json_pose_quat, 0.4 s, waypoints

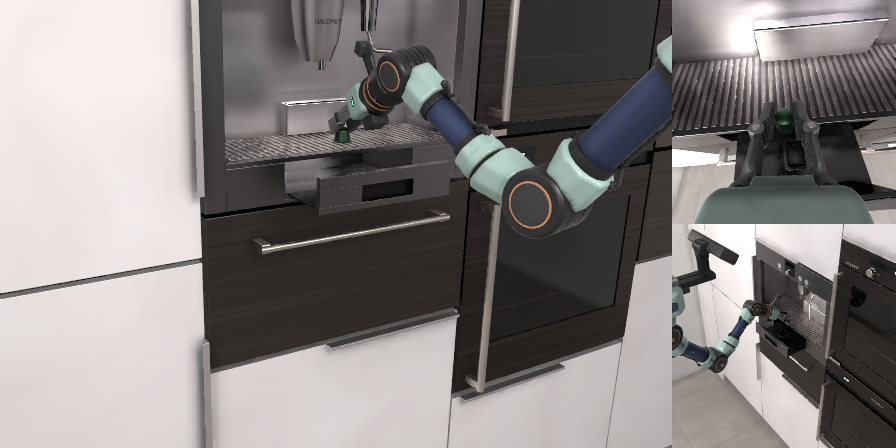R 668 99 1213, 86 -5 -51, -6 -100 0, 24. Base. Camera -511 846 1473, 81 -50 -31, -52 -85 2
{"arm": {"position": [0.668, 0.099, 1.213], "rotation": [0.014, 0.869, -0.028, 0.493], "gripper": 0.024}, "base": [0.000, 0.000, 0.000]}

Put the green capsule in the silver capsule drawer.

{"arm": {"position": [0.628, 0.079, 1.187], "rotation": [0.012, 0.872, -0.027, 0.489], "gripper": 0.000}}
